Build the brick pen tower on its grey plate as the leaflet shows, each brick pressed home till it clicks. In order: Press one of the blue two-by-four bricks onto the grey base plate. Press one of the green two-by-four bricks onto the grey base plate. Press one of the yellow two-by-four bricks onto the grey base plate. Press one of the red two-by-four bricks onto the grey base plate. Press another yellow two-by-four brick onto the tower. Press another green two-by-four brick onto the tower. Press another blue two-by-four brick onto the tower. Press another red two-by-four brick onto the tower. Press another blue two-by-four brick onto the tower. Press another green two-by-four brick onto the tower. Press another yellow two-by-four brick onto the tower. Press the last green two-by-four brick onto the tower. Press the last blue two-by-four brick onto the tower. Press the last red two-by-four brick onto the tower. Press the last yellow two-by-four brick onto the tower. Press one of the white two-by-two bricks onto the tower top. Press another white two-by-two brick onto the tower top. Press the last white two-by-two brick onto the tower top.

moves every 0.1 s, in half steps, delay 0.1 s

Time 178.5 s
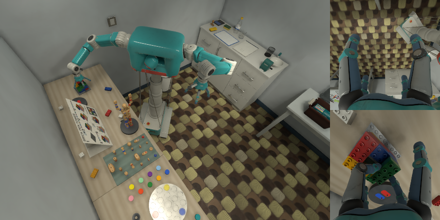C558 R323809511500600501565501424025t500480622i579500621m500519622r424500622e361732568 L568701410500600500402500519126t500573623i573500623m500427623r427500623e616679453

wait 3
R502510501
R502518501
R502524501
R502526501
R500522503
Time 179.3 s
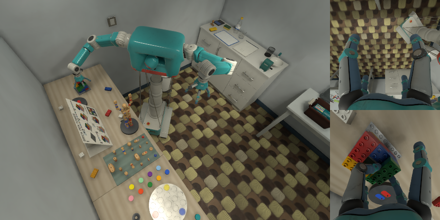C558 R323810511499600501565501424025t500480622i579500621m500518622r424500622e362733567 L569701410500600500402500519126t500573623i573500623m500427623r427500623e616679453

hold
hold
R500514503t500518490m500473484r499500499
R500506503t500507497m500490496r499500500
R500500503t500499500m500500501r500500501
R500492503t500498500m500502500r501500500
